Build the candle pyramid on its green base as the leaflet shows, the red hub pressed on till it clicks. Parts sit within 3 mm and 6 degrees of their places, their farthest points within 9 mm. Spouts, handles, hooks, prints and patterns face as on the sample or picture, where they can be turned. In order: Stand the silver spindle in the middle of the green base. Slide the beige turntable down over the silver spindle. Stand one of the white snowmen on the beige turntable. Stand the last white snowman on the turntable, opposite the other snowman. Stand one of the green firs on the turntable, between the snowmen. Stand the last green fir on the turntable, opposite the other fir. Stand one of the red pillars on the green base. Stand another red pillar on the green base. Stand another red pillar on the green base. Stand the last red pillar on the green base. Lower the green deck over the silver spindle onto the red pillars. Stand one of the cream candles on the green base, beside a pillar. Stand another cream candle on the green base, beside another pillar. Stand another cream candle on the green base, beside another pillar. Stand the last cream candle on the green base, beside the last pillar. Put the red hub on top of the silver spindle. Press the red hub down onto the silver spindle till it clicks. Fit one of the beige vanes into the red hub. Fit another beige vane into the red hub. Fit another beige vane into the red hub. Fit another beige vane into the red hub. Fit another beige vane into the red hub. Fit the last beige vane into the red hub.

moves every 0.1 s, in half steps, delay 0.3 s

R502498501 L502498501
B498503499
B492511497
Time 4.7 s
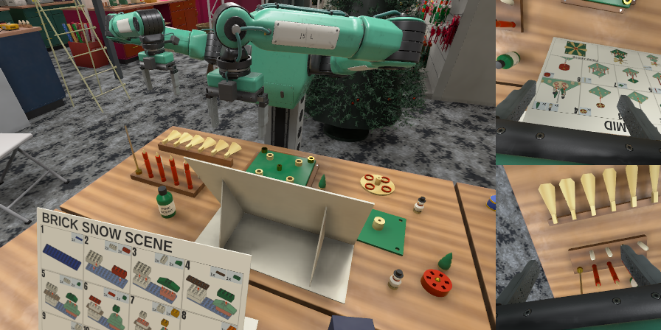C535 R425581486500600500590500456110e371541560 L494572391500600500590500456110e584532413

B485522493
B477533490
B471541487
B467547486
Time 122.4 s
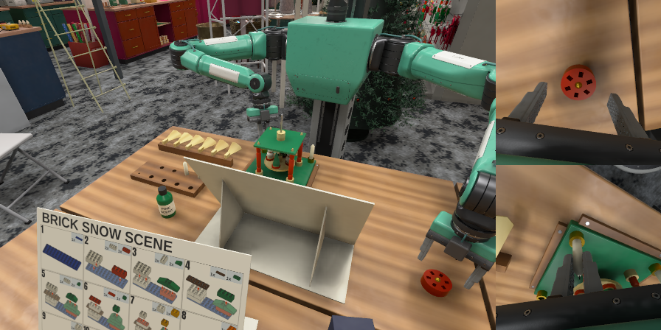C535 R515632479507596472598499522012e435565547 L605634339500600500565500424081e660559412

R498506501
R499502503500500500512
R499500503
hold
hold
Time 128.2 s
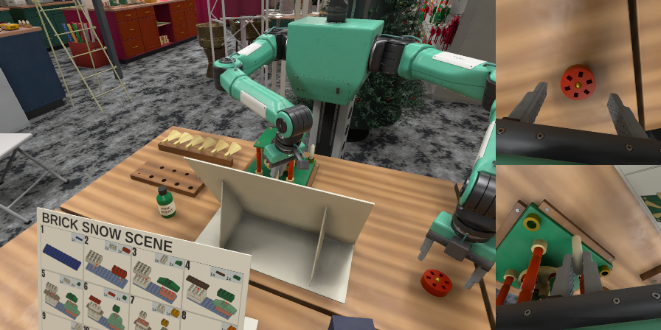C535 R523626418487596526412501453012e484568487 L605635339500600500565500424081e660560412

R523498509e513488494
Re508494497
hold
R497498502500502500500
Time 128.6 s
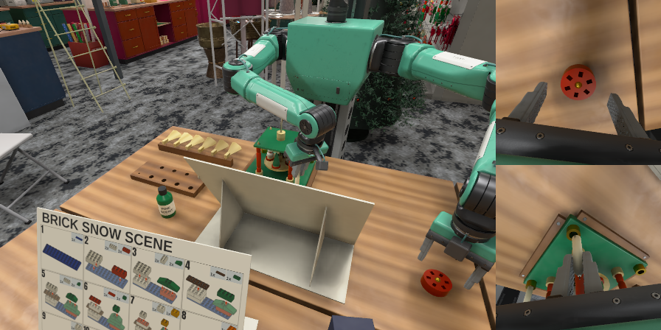C535 R538626420490596528407501464012e492569483 L605634339500600500565500424081e660559412

hold
hold
hold
hold
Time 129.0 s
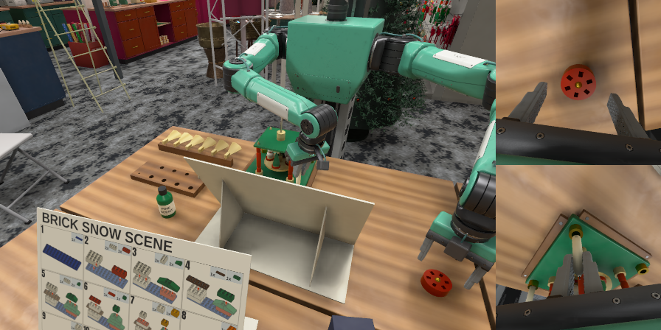C535 R538626420490596528406501465012e493568483 L605635339500600500565500424081e660559412

hold
R501496504
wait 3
R499504503
R499510503501498502500
R499512503
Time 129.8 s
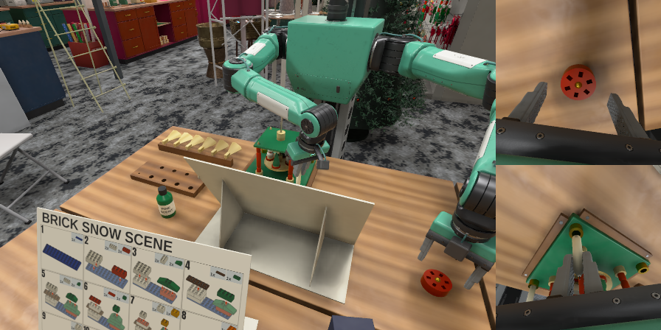C535 R538626420490596528406501465012e492568483 L605635339500600500565500424081e660559412

R501512502
R501514502
R499512503
R499508503
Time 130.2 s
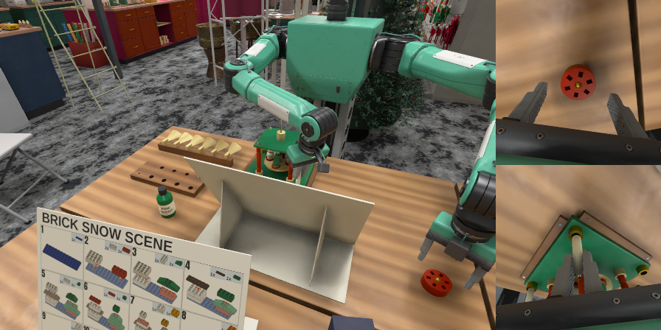C535 R538629420489595528407500464012e493569483 L605635339500600500565500424081e660559412

hold
hold
R499512506
R499518506
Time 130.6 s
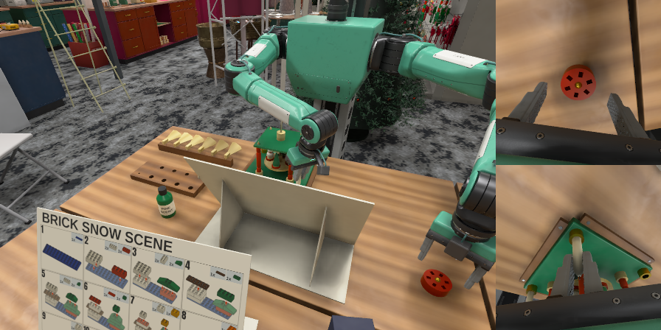C535 R538630420489595528407500464012e494570483 L605634339500600500565500424081e660559412

R499522506
R497522507
R497518507
hold
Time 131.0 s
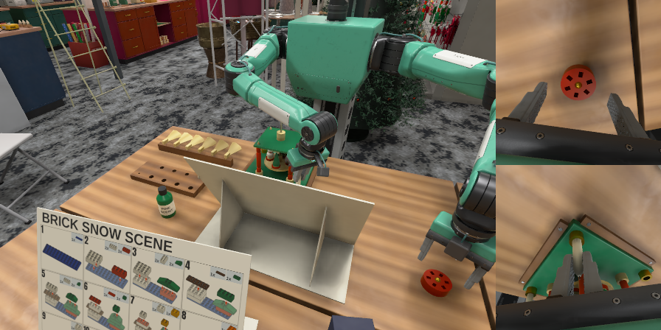C535 R538632420489595528407500464012e494571483 L605634339500600500565500424081e660559412

hold
R498508504500500500500
R499502503498500501512
R499500503
hold
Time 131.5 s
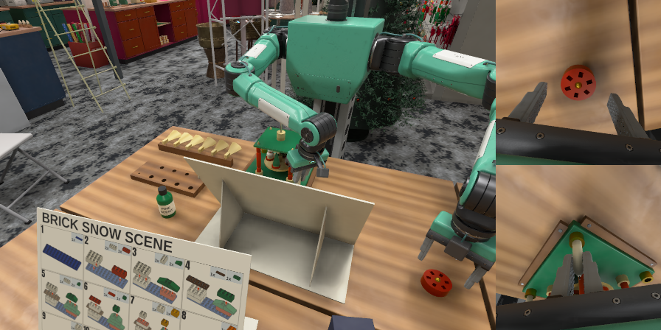C535 R538632420489596528407500464012e494571483 L605634339500600500565500424081e660559412

hold
R499492503
R503466493
R504440483
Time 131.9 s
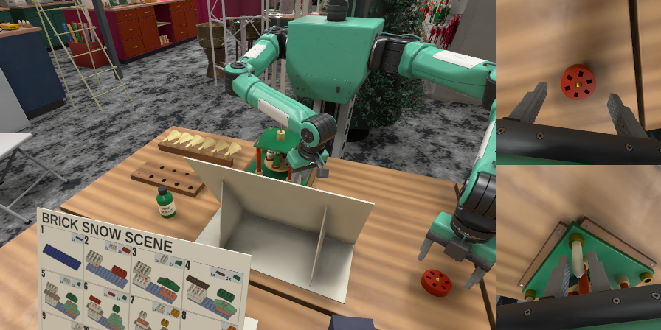C535 R538632420489596527407499464024e493571483 L605635339500600500565500424081e660559412

R484430482499510498500
R454440492500522500500e484460505
R412456505500536500500e451462520 Le493504500
R389472517500546500509e429476534
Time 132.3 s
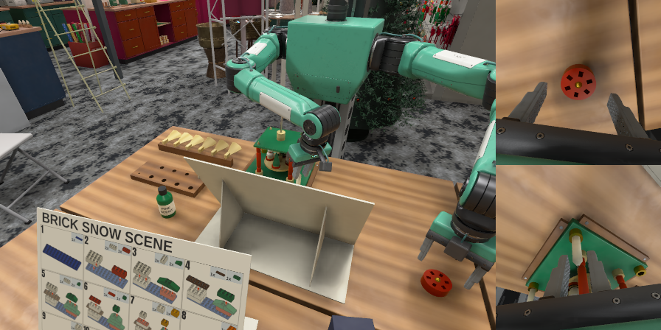C535 R538624417489596527406499465024e495567482 L605634339500600500565500424081e660559412

R377486530499556498500
R374494537499560498500
R371500541502560499500
R374504544502560499500
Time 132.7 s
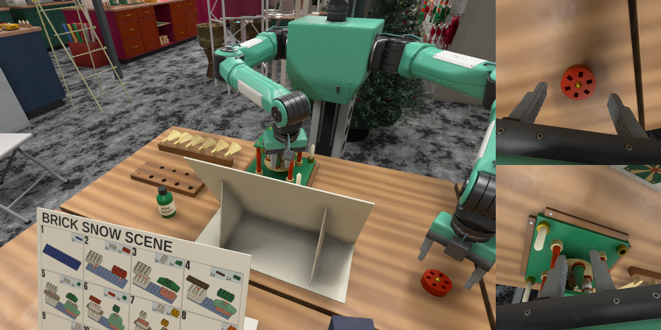C535 R519616418497596529400500493033e485560486 L605635339500600500565500424081e660559412

R375506543500562500500
R375508543500562500500
R375512543500560500500
R377514542500558500500
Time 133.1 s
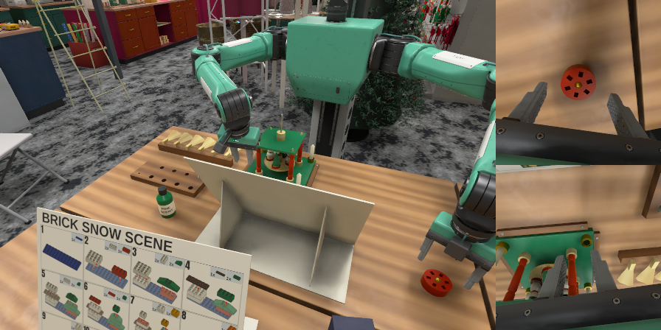C535 R489617427513596526409500542033e460561504 L605635339500600500565500424081e660559412

R390518536500554500500
R408522531500544500500
R438526521500530500500
R464524514500518500500
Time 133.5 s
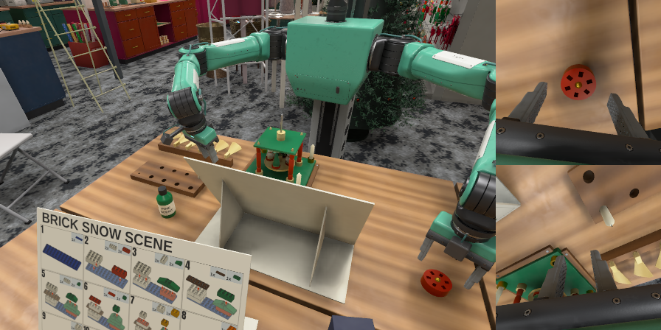C535 R466619435522596520432500573033e450563516 L605634339500600500565500424081e660559412

R485516507
hold
hold
R501496502500500500500
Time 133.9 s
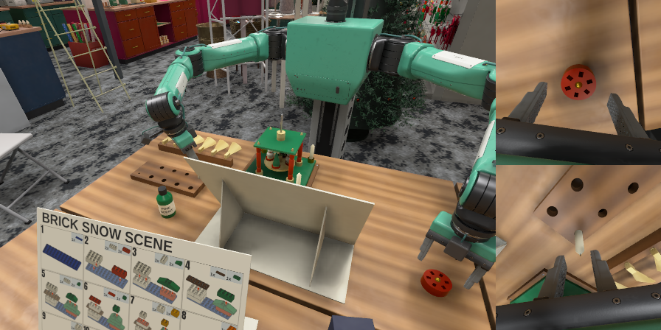C535 R454625439526595515448501586033e445567524 L605635339500600500565500424081e660559412

R501500502
R506520506
R512542511
R513548513
R511542510
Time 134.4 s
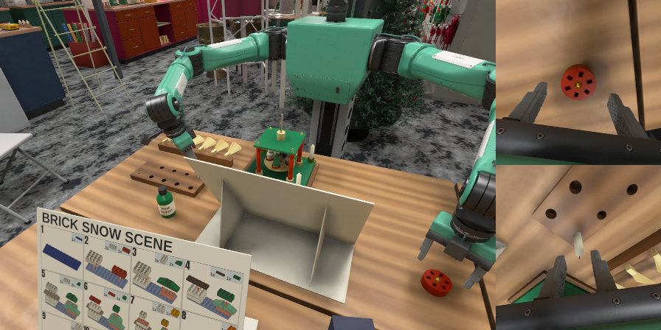C535 R455627439526595515448500586033e445567524 L605634339500600500565500424081e660559412

R508526505
R505512504500500500467
R502502503
hold
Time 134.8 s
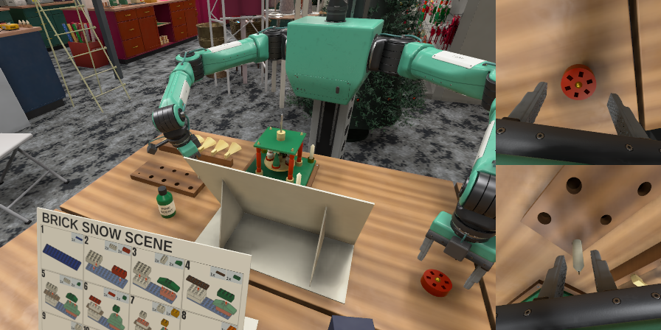C535 R457635440526595515448500586033e445571525 L605634339500600500565500424081e660559412

hold
R499494503
R499470503
R506444501
R532434501
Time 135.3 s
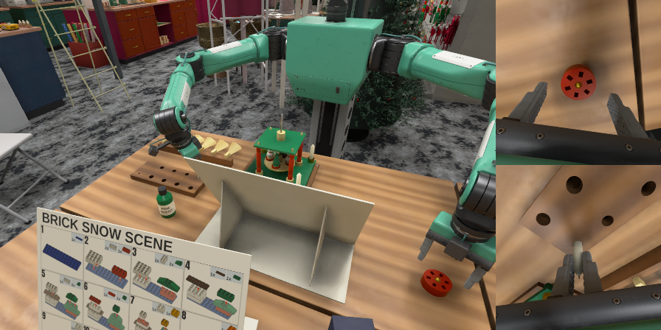C535 R457636440526595515448500586012e445572525 L605634339500600500565500424081e660559412

R562444500500502500500
R596466497
R623488494500502500500
R628506495500502500500
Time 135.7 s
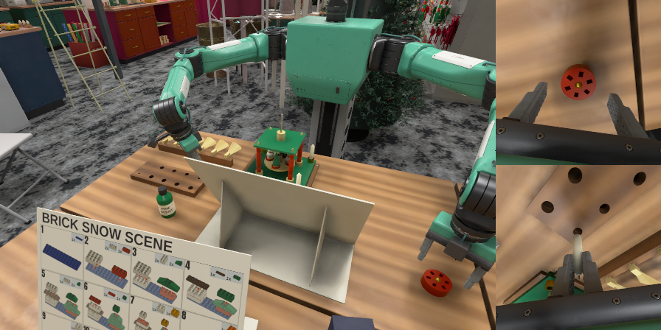C535 R459627440526595515448500586012e444568525 L605634339500600500565500424081e660559412

R616514499499504498500e521508467
R587514501501504497500
R558508501
R529504500499502498500
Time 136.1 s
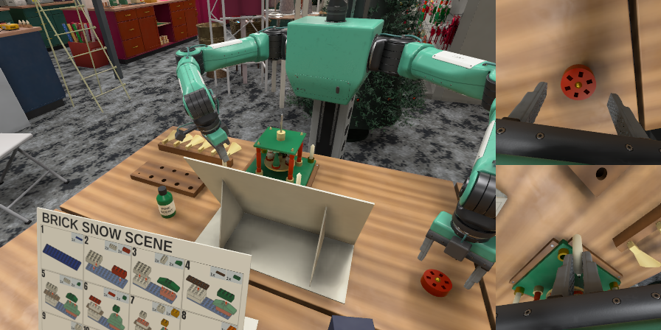C535 R486624439525596515450500587012e447567520 L605635339500600500565500424081e660559412

hold
hold
hold
R499504503e502512496 Le494512499
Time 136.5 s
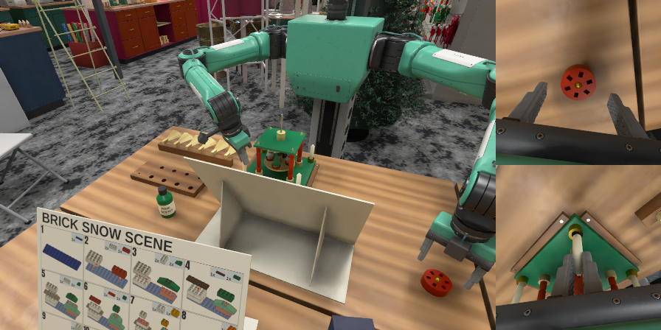C535 R497626438526595514452500588012e449568518 L605635339500600500565500424081e660558412

R499508503
R499512503
R499510503
R501514504
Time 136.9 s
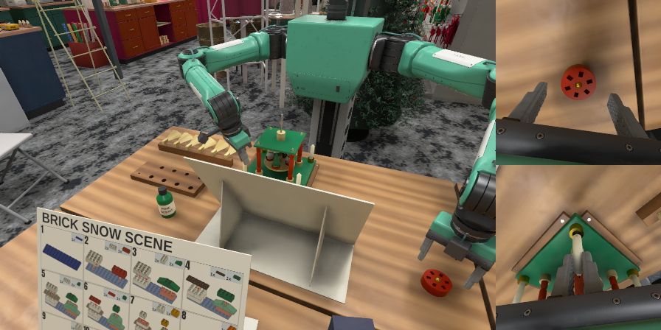C535 R496626438527595514452501588012e449568518 L605634339500600500565500424081e660559412

R499512503
R499510503
hold
hold
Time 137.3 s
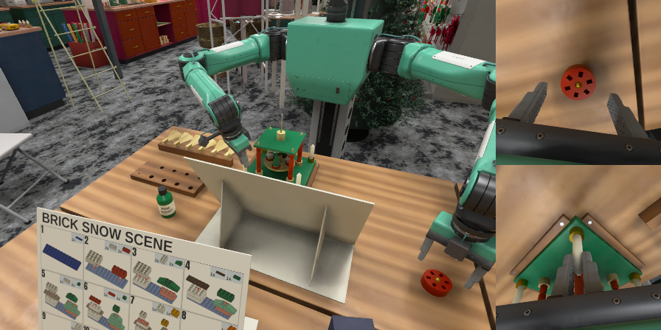C535 R497629438527595514452501588012e449570518 L605634339500600500565500424081e660560412

hold
R501510504
R501516504
R501520504
R501520504
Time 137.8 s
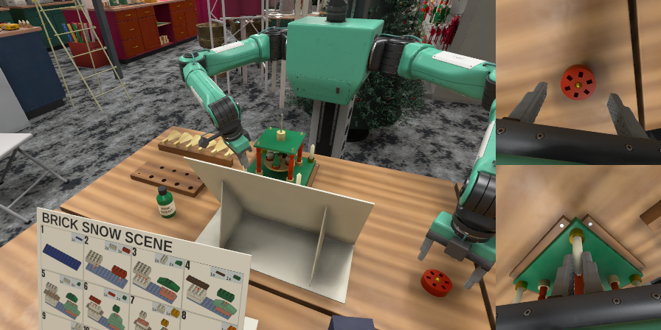C535 R497630438527595514452501588012e449571518 L605635339500600500565500424081e660560412

hold
R501516504
hold
hold
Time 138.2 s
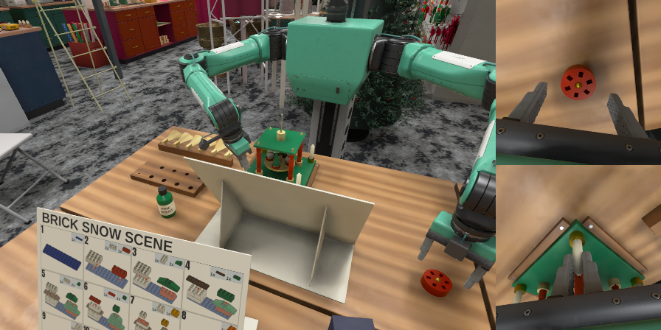C535 R497632438527595514452501588012e449572518 L605634339500600500565500424081e660560412

L498526501
R501514504 L497554499
R501508504 L497562499
R499500503501500502512 L497548499498500501460
L499524503498500501460
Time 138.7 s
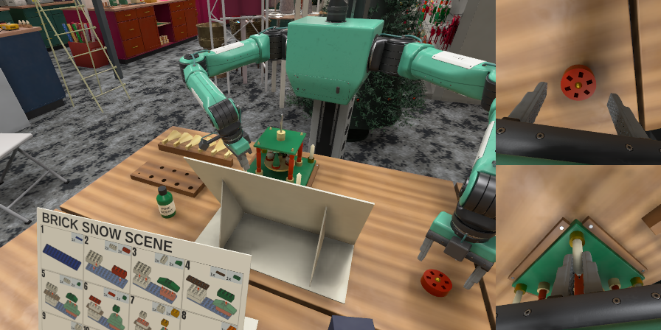C535 R497632438527595514452501588012e449572518 L605636339500600500565500424081e660561412

L499504503500500500460
L501496504500500500490
R498492501 L499494503500500500490
R489466498 L501482502500500500490
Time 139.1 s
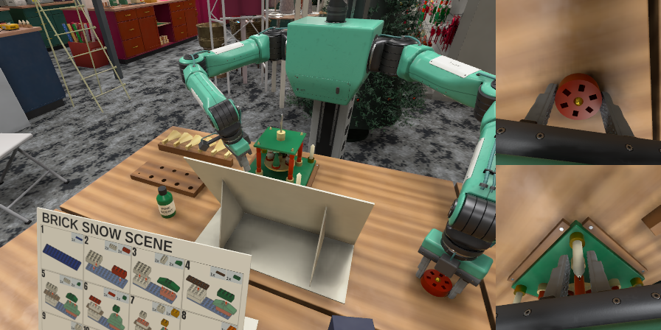C535 R496632438526595514452500588024e449572518 L604647338500600500565500424054e658566412

R477440494498498501500 L496466505
R459440503496492505500 L486442523
R448458519494482509504 L472424545e515454505
R439482542490470514500 L454422568
